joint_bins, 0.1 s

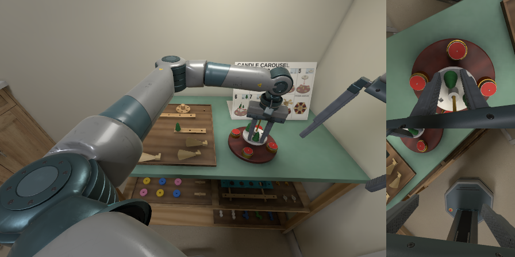R joints 99 28 -65 115 -65 98 -76, 454 -45 310, -10 25 -96, -20 -95 -22, 128. L joints 89 31 -90 94 -91 89 86, 639 144 81, 0 0 -100, -38 93 0, 39. Torso joints 655. Base. Head 40 43. Camera 120 54 566, 56 47 -68, 64 -77 0

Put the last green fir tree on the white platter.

128 128 128 128 128 128 128 255 128 128 128 128 128 128 128 79 128 128 128 128 128 128
